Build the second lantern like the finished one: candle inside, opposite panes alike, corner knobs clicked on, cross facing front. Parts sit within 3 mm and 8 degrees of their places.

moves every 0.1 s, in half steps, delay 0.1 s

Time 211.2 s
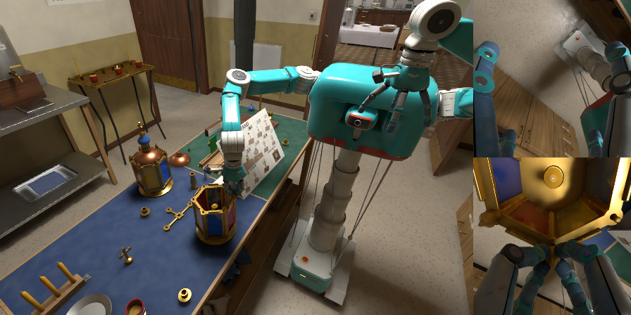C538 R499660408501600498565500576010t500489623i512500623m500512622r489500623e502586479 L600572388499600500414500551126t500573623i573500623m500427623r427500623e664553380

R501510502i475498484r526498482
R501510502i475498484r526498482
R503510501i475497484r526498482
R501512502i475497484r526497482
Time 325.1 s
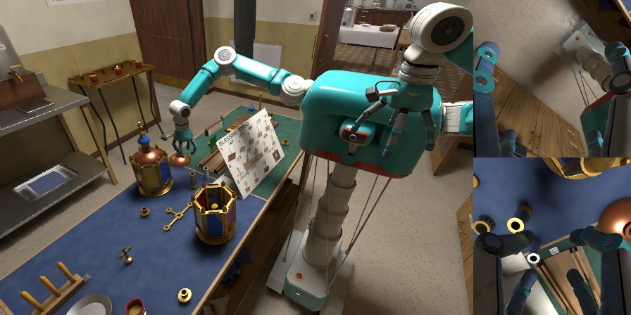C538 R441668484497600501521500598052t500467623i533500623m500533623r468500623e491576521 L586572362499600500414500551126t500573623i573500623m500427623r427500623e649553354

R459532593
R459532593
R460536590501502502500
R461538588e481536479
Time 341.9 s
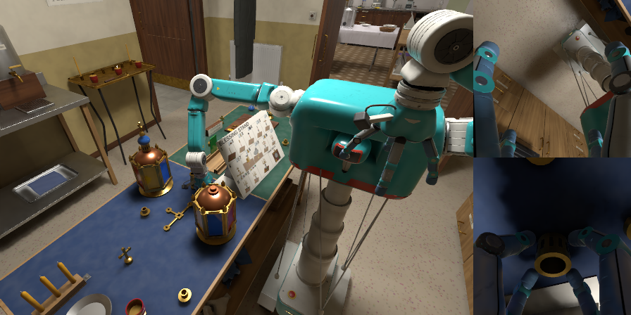C538 R468706453514599509521488597050t500468623i531500624m500532623r469500623e470592487 L570572337499600500414500551126t500573623i573500623m500427623r427500623e634553329

hold
Rt500505500m500495500r504500500
Rt500505500i495500500m500495500r504500500
Rt500505500i496500500m500495500r504500500
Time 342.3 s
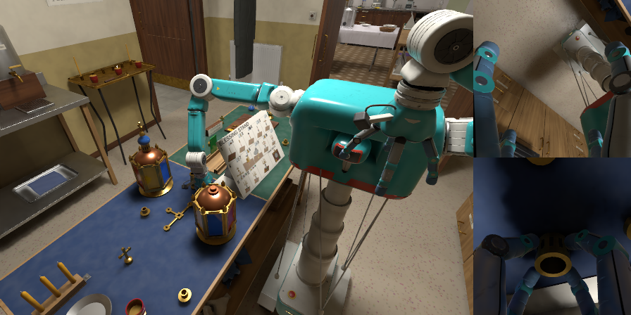C538 R468706453514599509521488597039t500474623i526500623m500526623r473500623e470592487 L570572337499600500414500551126t500573623i573500623m500427623r427500623e634553329

Rt500505500i496500500m500495500r504500500
Rt500505500i495500500m500495500r504500500
Rt500500499i501500500m500499500r504500500
Rt500499500i501500500r504500501
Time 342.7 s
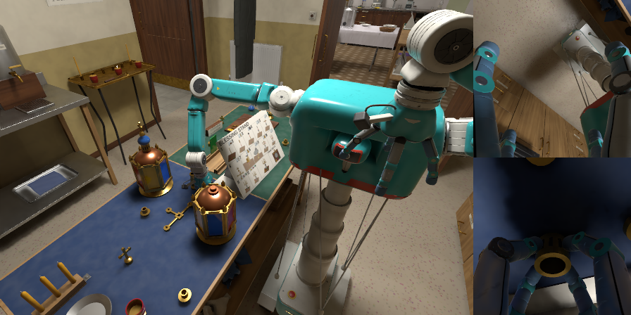C538 R468706453514599509521488597033t500478624i523500624m500524624r477500623e470592487 L570572337499600500414500551126t500573623i573500623m500427623r427500623e634553329

Rt500505498i493500497m500493497r505500498
Rt500512495i483500493m500484493r512500494
R500498500t500515494i480500491m500480491r517500491
R500492500i482500492
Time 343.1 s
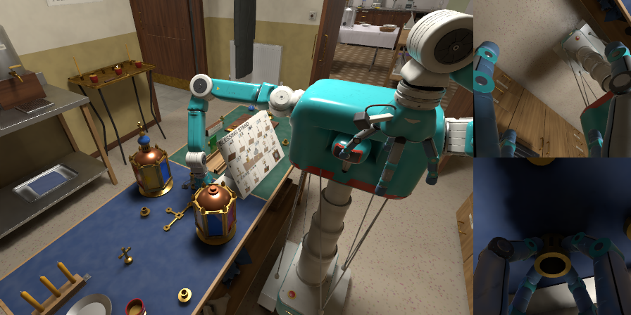C538 R468706453514599509521488597030t500479623i522500623m500522623r478500622e470592487 L570572337499600500414500551126t500573623i573500623m500427623r427500623e634553329

R500482500t500513495m500482492r516500493
R501468502
R503452501
R503434501t500514494i481500492m500481492
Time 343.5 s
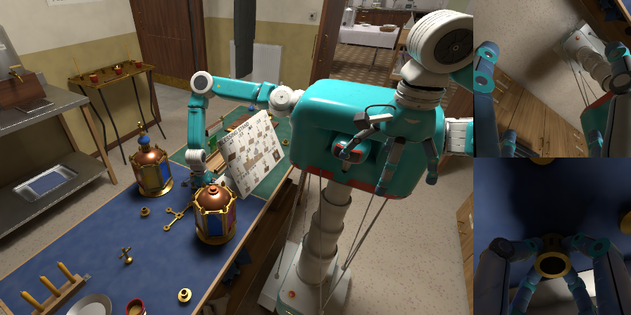C538 R468700453514599509521489597030t500479623i522500623m500522623r479500622e471588490 L570572337499600500414500551126t500573623i573500623m500427623r427500623e634553329

R501416502t500515493i479500490m500478490r519500491
R500402500t500517491i477500488m500476488r521500489
R503398501t500518491i476500487m500475487r522500489
R504396499
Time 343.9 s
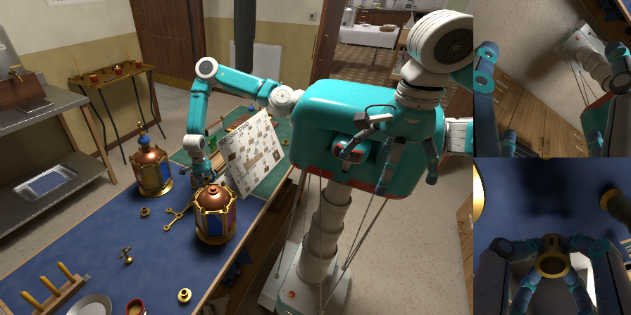C538 R468680453514599509521489597029t500479623i522500623m500522623r479500622e477576498 L570572337499600500414500551126t500573623i573500623m500427623r427500623e634553329

R503396492
R504398483
R507402474
R512410459
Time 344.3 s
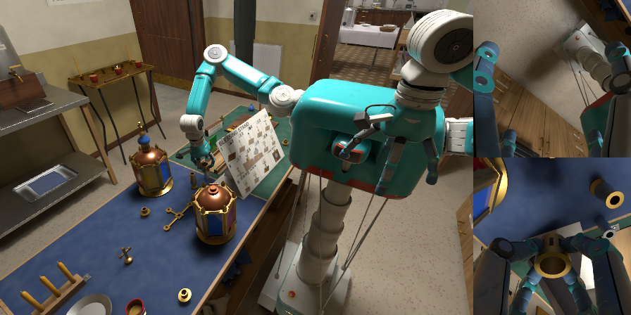C538 R469659449514599509521489597029t500479623i522500623m500522623r479500622e483569504 L570572337499600500414500551126t500573623i573500623m500427623r427500623e634553329

R516420442
R520438428
R523456414
R524470407
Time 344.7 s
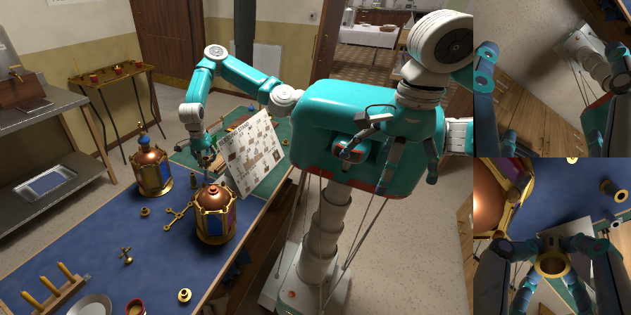C538 R473645434514599509521488597029t500479623i522500623m500522623r479500622e479571498 L570572337499600500414500551126t500573623i573500623m500427623r427500623e634553329

R525482403
R526488406e460522417
R524492412
R520498428
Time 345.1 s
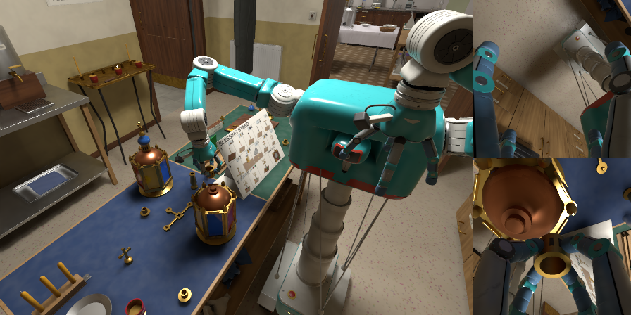C538 R478642416514599509521488597029t500479623i522500623m500522623r479500622e472576485 L570572337499600500414500551126t500573623i573500623m500427623r427500623e634553329

R514506454
R508506476
Ri476501487m499475487r521501490
Ri476501487m499475487r521501490
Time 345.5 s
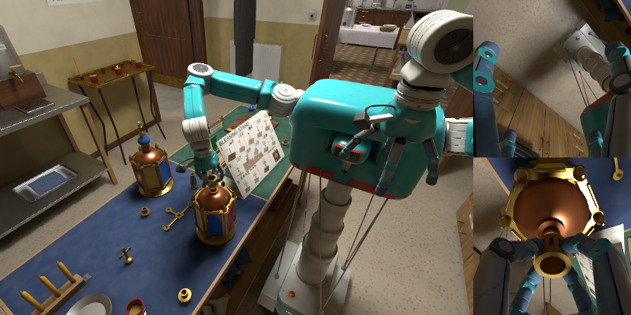C538 R481644407514599509521488597029t500479623i522500623m500522623r479500622e468579474 L570572337499600500414500551126t500573623i573500623m500427623r427500623e634553329

Ri476501487m499475487r521501490
Ri476501487m499475487r521501490
R501500502499500503500i476501487m498475487r521501490
R503502501498500505500i476501487m498475487r521501490
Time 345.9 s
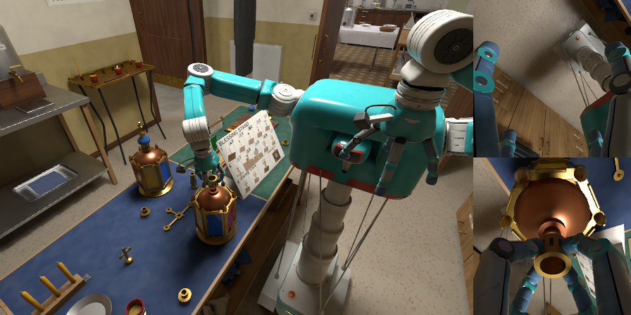C538 R481644407514599509521489597029t500479623i522500623m500522623r479500622e468579474 L570572337499600500414500551126t500573623i573500623m500427623r427500623e634553329

R503502501496500506500i476501487m498475487r521501490
R503504501497500508500i476501487m498475487r521501490
Ri476501487m498475487r521501490
Ri476501487m498475487r521501490
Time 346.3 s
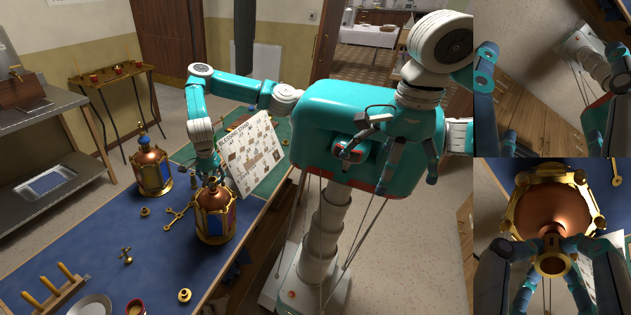C538 R481645407509599507521491597029t500479623i522500623m500522623r479500622e468579474 L570572337499600500414500551126t500573623i573500623m500427623r427500623e634553329

Rt500518490i476501487m498475487r521501490
Ri476501487m498475487r521501490
Ri476501487m498475487r521501490
R501498502i476501487m498475487r521501490
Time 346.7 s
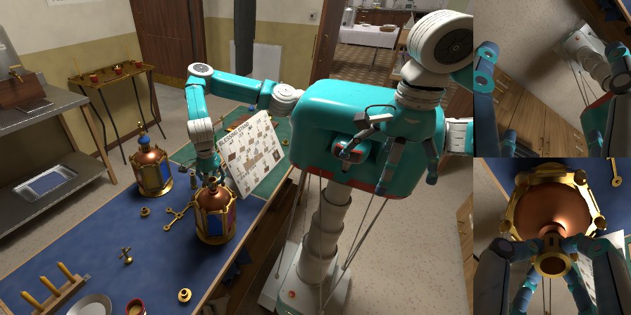C538 R481645407509599507521491597029t500480623i521500623m500522623r479500623e468579474 L570572337499600500414500551126t500573623i573500623m500427623r427500623e634553329

R501500502i476501487m498475487r521501490
R501502502i476501487m498475487r521501490
R501502502i476501487m498475487r520501490
R501506502i476501487m498475487r520501490
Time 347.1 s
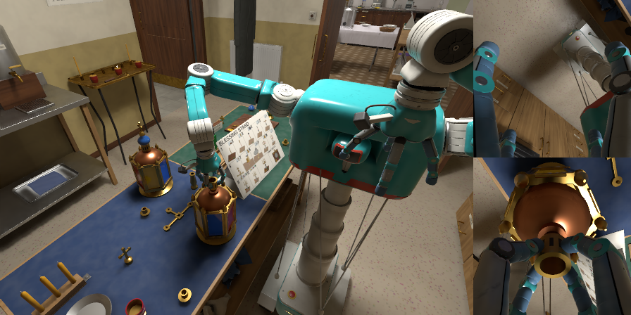C538 R481646407509599507521491597029t500480623i521500623m500522623r479500623e468579474 L570572337499600500414500551126t500573623i573500623m500427623r427500623e634553329

R501510502i476501487m498475487r520501490
R501512502i476501487m498475487r520501490
R503512501i476501487m497475487r520501490
R503508501i476501487m497475487r520501490
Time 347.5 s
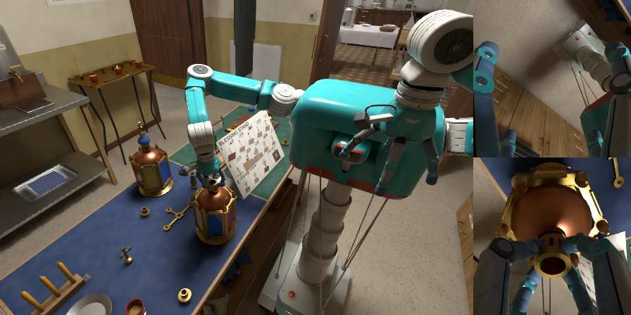C538 R481649407509599507521491597029t500480623i521500623m500522623r479500622e468580474 L570572337499600500414500551126t500573623i573500623m500427623r427500623e634553329

R501502502i476501487m497475487r520502490
Ri476501487m497475487r520502490
Ri476502487m497475487r520502491
Ri476502487m497475487r520502491
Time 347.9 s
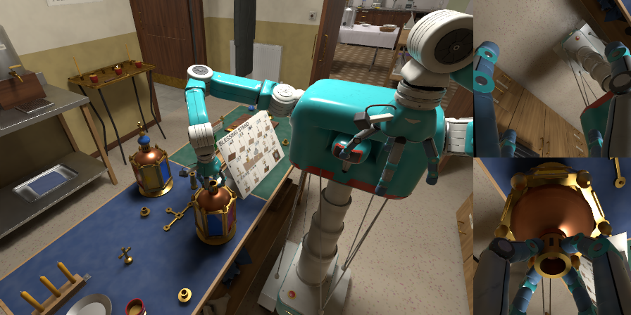C538 R481650407509599507521492597029t500480623i521500623m500522623r479500622e468580474 L570572337499600500414500551126t500573623i573500623m500427623r427500623e634553329

Rt500509496i487501495m498487495r511501496
Rt500501500i499500500m500499500r501500500
Rt500499500i501500500m500501500r499500500
Rt500498500i503500500m500503500r498500500
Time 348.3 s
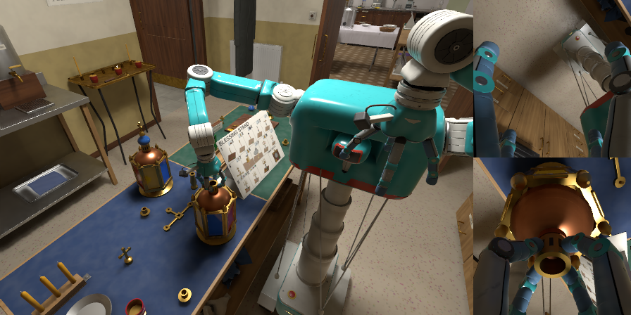C538 R481650407509599507521491597032t500478623i523500623m500523623r478500623e468580474 L570572337499600500414500551126t500573623i573500623m500427623r427500623e634553329

R501498502t500497499i503500499m500503499r497500499
Rt500492500i508500500m500508500r492500500
R501490502t500484500i516500500m500515500r484500500
R501480502t500485500m500514500
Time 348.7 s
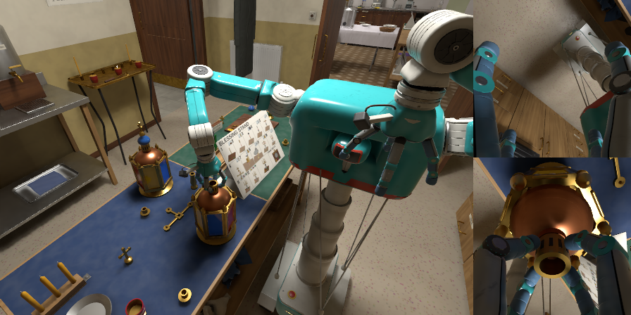C538 R481650407509599507521491597043t500472623i528500623m500528623r472500623e468580474 L570572337499600500414500551126t500573623i573500623m500427623r427500623e634553329

R500466504t500490500m500510500
R494452511r495500500
R479454529499500503500
R460472558497500503500i501500500
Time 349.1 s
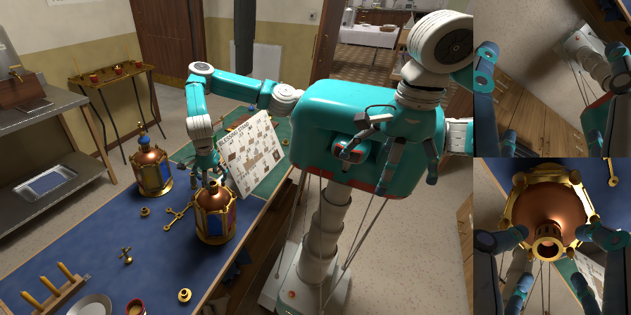C538 R478641410508599506521492597067t500460623i540500623m500540623r460500623e470577478 L570572337499600500414500551126t500573623i573500623m500427623r427500623e634553329

R448490576497500503500
R443498580498500505500
R441500581498500505500
R441502581498500505500
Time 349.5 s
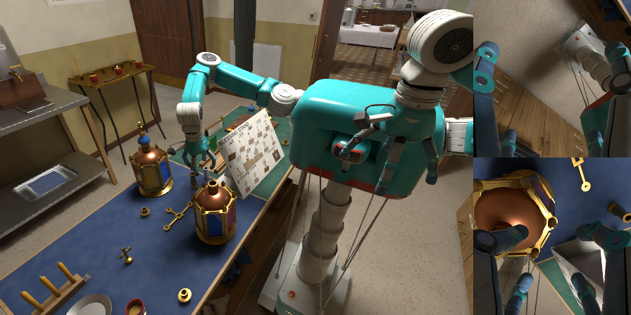C538 R466641426505600504522495598067t500460623i540500623m500540623r460500623e476572494 L570572337499600500414500551126t500573623i573500623m500427623r427500623e634553329

R443502580498500505500
R443502580498500505500
R446502577497502503500
R448502571497502503500
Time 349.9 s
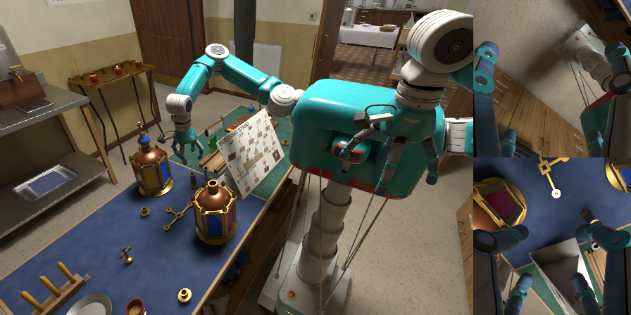C538 R453642443502600501522498597067t500460623i540500623m500540623r460500623e484568504 L570572337499600500414500551126t500573623i573500623m500427623r427500623e634553329

R458500559498500505500
R471500541
R483500524
R493498509
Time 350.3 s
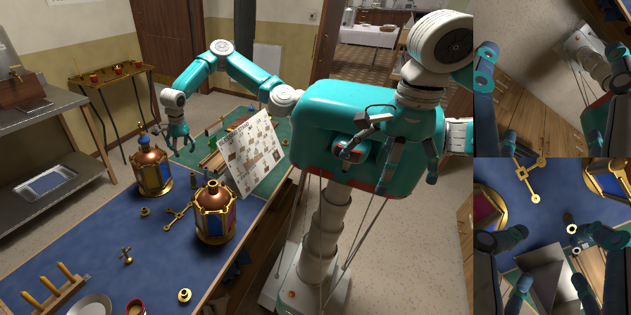C538 R445642452500600500522500598067t500460623i540500623m500540623r460500623e487566507 L570572337499600500414500551126t500573623i573500623m500427623r427500623e634553329

hold
hold
hold
B499500499
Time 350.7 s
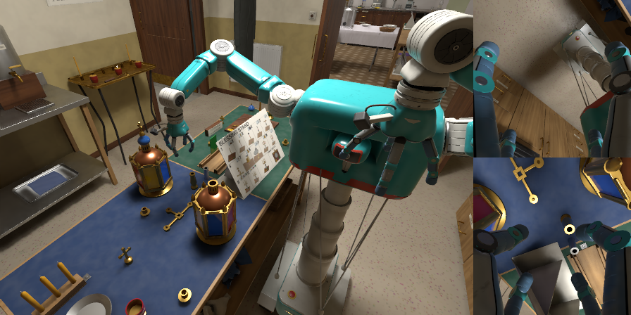C538 R445642452500600500522500597067t500460623i540500623m500540623r460500623e487566507 L570572337499600500414500551126t500573623i573500623m500427623r427500623e634553329

B496500499
B490500499
B484500499
B480500500
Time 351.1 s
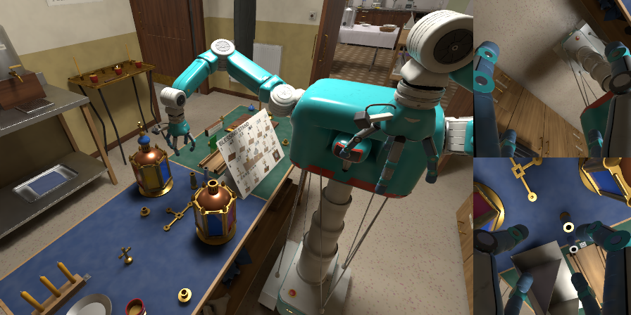C538 R447642455500600501522499597067t500460623i540500623m500540623r460500623e489566511 L572572340499600500414500551126t500573623i573500623m500427623r427500623e636553332

B475500500
B469500500
B464500500
B459500500
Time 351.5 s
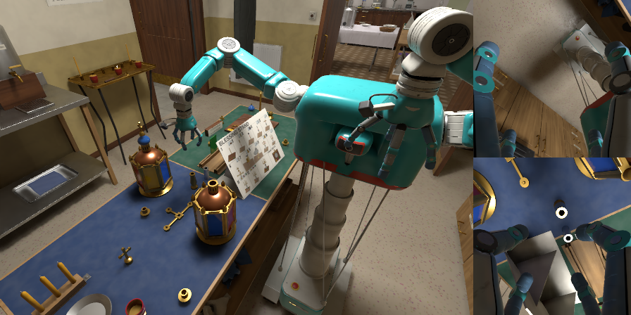C538 R454642466500600501522499597067t500460623i540500623m500540623r460500623e496566522 L579572351499600500414500551126t500573623i573500623m500427623r427500623e643553343

B455500500
B451500500
B447500500
B443500500
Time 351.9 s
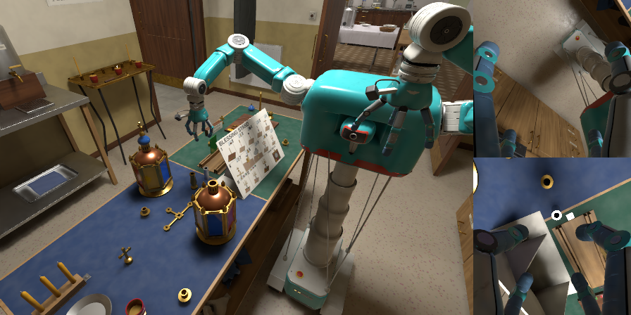C538 R465642485500600500522500597067t500460623i540500623m500540623r460500623e507566540 L590572370499600500414500551126t500573623i573500623m500427623r427500623e653553361

B439500500
B436500501
B435500501
B432500501
